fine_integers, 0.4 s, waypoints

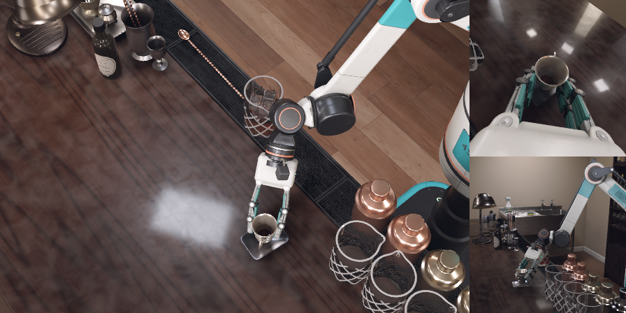R 698 -164 1096, 61 46 -64, 61 -79 1, 47. Camera 1144 314 2531, -30 -40 -87, -78 63 -2
69843,-16423,109561,-24926,-8553,-11663,4674

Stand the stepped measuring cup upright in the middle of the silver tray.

69819,-16490,109000,-24944,-8561,-11624,3731
